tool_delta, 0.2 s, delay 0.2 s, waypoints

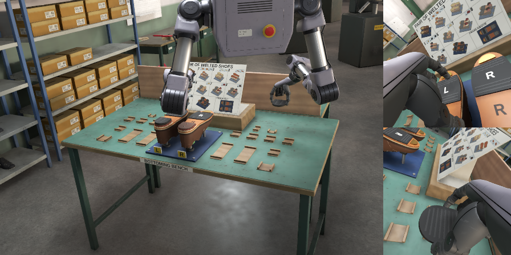R 411 659 1776, -11 99 -10, -70 -1 71, 44, tips 15 6 124, 24 86 125, 5 44 65, -12 41 59, -27 38 53. L -93 617 1722, -1 99 16, -14 15 -98, 52, tips 14 -1 124, 25 -92 126, 5 -44 74, -11 -40 66, -27 -38 59. Base. Camera 837, -3 40 92, 100 7 0

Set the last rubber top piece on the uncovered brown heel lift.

R495518487499502521485t500506500i499494500m500500500r500500500l500500500 L500500500500500500499t500500500i500501500m500500500r500500500l500500499 B500500500
